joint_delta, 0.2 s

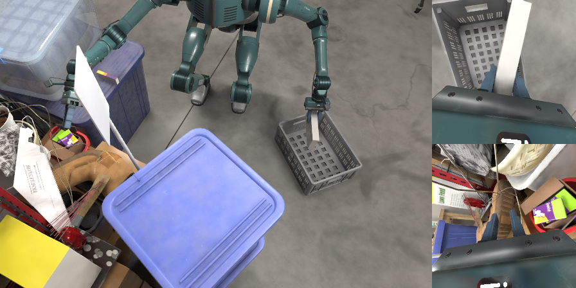R joints 47 38 -17 73 -139 51 50, 711 -413 680, 88 2 -47, -34 -66 -67, 26. L joints -46 39 23 97 -129 44 -5, 219 524 322, 35 6 -93, 19 -98 1, 33. Torso joints 56. Camera 1244 249 1703, -49 -10 -87, -22 97 1

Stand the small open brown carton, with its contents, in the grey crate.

R498500500499500498499500 L500499500500500498499495
